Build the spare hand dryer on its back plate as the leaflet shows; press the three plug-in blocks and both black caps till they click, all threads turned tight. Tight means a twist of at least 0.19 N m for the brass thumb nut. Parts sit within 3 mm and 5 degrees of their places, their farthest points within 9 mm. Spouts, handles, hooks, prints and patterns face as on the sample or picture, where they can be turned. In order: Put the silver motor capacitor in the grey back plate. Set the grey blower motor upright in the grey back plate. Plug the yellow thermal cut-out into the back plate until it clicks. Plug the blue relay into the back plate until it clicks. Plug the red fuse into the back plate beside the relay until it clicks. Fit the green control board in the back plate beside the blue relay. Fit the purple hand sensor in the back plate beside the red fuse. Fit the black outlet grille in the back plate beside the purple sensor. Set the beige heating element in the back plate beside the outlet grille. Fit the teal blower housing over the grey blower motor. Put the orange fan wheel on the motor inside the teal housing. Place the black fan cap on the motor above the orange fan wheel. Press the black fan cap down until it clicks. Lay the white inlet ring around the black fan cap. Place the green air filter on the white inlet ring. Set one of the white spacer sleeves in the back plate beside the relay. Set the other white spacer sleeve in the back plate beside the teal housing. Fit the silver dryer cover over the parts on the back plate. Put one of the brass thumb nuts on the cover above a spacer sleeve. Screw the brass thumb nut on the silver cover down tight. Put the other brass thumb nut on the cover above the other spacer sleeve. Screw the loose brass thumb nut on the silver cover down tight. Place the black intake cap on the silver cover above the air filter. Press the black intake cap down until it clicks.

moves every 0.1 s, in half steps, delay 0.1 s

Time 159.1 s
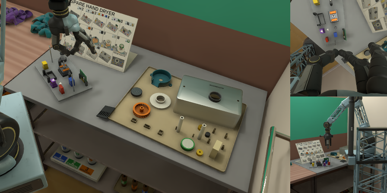C546 R431684495507600502592492540000t500489675i530598675m500509677r470595676e419538406

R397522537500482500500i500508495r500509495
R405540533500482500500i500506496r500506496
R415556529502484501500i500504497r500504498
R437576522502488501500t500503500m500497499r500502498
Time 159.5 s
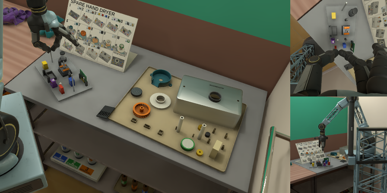C546 R409688502508600503585492552000t500488675i530607670m500509677r470607670e415541415

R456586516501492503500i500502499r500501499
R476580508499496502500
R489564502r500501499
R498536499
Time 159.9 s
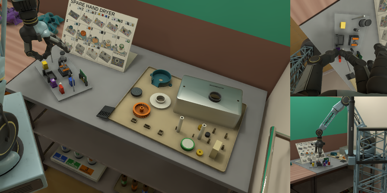C546 R399704506507600503582492557000t500489676i530610668m500509678r470609668e413548429

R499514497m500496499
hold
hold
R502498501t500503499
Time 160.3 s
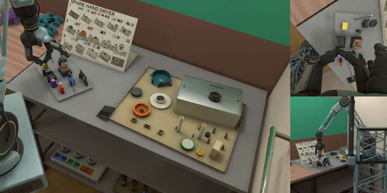C546 R398709505507600504582492557000t500489676i530610668m500509678r470610668e413550432

R500500500t500501500m500497499r500501500
Rt500490503i500503498m500512504r500504498
Rt500466510i500508494m500542508r500508495
Rt500439507i500512491m500556506r500511491
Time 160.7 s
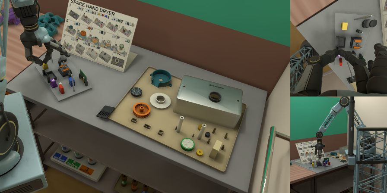C546 R398709505507600504582492557000t500488676i530611668m500511679r470612667e413550432

Rt500434499i500511491m500559499r500511491
Rt500450493i500508494
Rt500471492m500530492
Rt500483494r500501499
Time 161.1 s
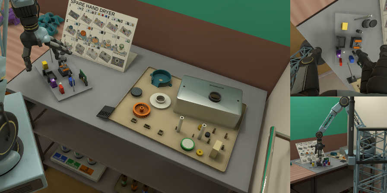C546 R398709505507600504582492557126t500425682i530623658m500574683r470624658e413550432

Rt500490496
R501494498t500496498m500500499
R504476495500502500500t500502499m500494500
R516462487500506500500t500507499m500491500
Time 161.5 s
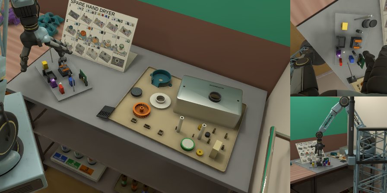C546 R398709505507600504582492557152t500410677i530625657m500589678r470625657e413550432

R544462467498518499500t500509499m500490500
R570472449498530499500t500510499m500490499
R585484437498536499500t500509500m500489500
R588490434499538497500t500508500m500489500
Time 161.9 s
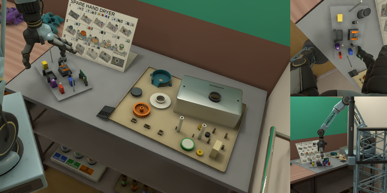C546 R406702500508600502588492547134t500419676i530625657m500577678r470625657e414545423

R590496435499538497500t500506500m500489500
R590498435499540497500t500506500m500489500
R591500433499538497500t500507500m500489500
R589500432499538496500t500508499m500489500
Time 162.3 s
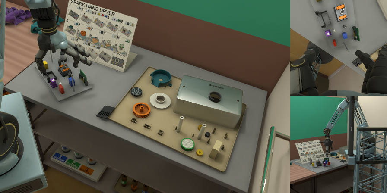C546 R425701486509600500597491522113t500428676i530625657m500563678r470625657e417541414

R588500434498538495500t500509499m500488500
R588500434498538495500t500509500m500488498
R590502435499538496500t500509500m500488493
R589508432499538496500t500509500m500495498
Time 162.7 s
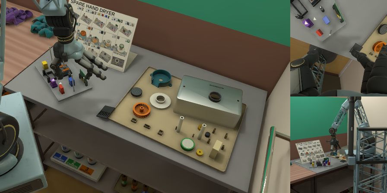C546 R443701473511599497599489495090t500437676i530625657m500550678r470625657e419539408

R587516436499538496500t500509500m500496495
R581530440500534494500t500509500
R573548446500530494500t500509497
R561564456499526496500t500510492
